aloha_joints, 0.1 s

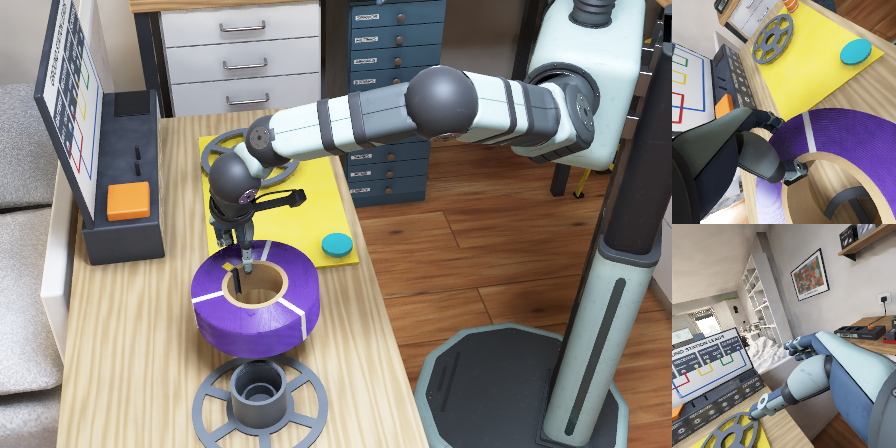R joints 142 83 35 140 1 32 -15, 493 -182 289, 52 81 -28, 86 -47 21, 81, tips 13 -10 103, 18 89 104, 3 90 105, -11 90 102. L joints 144 50 5 78 30 -48 -104, 482 469 131, -17 19 -97, -65 72 26, 46, tips 12 -12 105, 21 -71 105, 6 -71 105, -9 -36 46. Torso joints 739. Base. Camera 74 1264 974, 23 -72 -66, -95 -32 1
[2.518, 0.865, 0.081, 1.360, 0.527, -0.839, -1.818, 0.58, 0.012, -0.012, 0.105, 0.021, -0.071, 0.105, 0.006, -0.071, 0.105, -0.009, -0.036, 0.046, 2.485, 1.451, 0.610, 2.444, 0.016, 0.566, -0.258, 1.00, 0.013, -0.010, 0.103, 0.018, 0.089, 0.104, 0.003, 0.090, 0.105, -0.011, 0.090, 0.102, 0.739, 0.000, 0.000, 0.000]

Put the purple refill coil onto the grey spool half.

[2.531, 0.869, 0.048, 1.320, 0.604, -0.931, -2.064, 0.38, 0.016, -0.054, 0.088, 0.018, -0.047, 0.101, 0.004, -0.046, 0.098, -0.009, -0.036, 0.047, 2.486, 1.456, 0.610, 2.445, 0.019, 0.564, -0.260, 1.00, 0.013, -0.010, 0.103, 0.018, 0.089, 0.104, 0.003, 0.090, 0.105, -0.011, 0.090, 0.102, 0.739, 0.000, 0.000, 0.000]
